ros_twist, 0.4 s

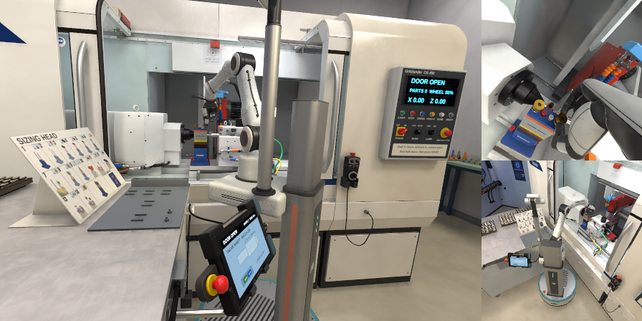R 647 -382 1168, 5 -2 -100, 65 -76 5, 10, tips 24 43 155, 25 85 157, 9 64 88, -14 61 79, -31 59 72. Base. Camera -393 911 1273, 49 -85 -20, -86 -51 4

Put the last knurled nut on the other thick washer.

twist: {linear: {x: 0.001, y: 0.000, z: 0.003}, angular: {x: 0.00, y: 0.00, z: 0.00}}
gripper: {position: 0.015}
thumb: {thumb_x: -0.002, thumb_y: -0.029, thumb_z: 0.007}
index: {index_x: -0.001, index_y: 0.030, index_z: 0.008}
middle: {middle_x: 0.000, middle_y: 0.000, middle_z: 0.009}
ring: {ring_x: 0.000, ring_y: -0.003, ring_z: 0.009}
little: {little_x: 0.001, little_y: -0.002, little_z: 0.008}
cmd_vel: {linear: {x: 0.000, y: 0.000}, angular: {z: 0.000}}
